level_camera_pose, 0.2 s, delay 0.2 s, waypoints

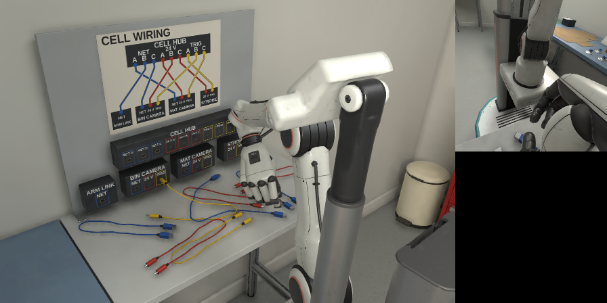R 167 716 1010, 41 91 -4, -11 0 -99, 8, tips 24 46 154, 25 88 156, 9 61 105, -14 58 93, -31 56 84. Base. Camera 772, 1 47 88, 100 -1 0
R542679503541591496489500401008t500500500i500500500m500500500r500500500l500500500 B500500500

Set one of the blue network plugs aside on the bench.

R542673503540592506513500401008t499501499r500499501l501500500
